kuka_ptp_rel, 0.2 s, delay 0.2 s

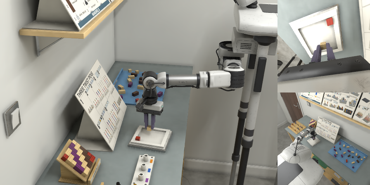R joints -95 101 93 87 78 89 -72, 595 438 925, -1 -1 -100, 99 -17 -1, 18. Torso joints 604. Base. Camera 394 1886 1780, 16 -89 -43, -98 -18 1

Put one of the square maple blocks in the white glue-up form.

PTP_REL {A1 0.79, A2 -0.24, A3 0.38, A4 -2.80, A5 0.17, A6 0.20, A7 1.49}
GRIP(0.0)
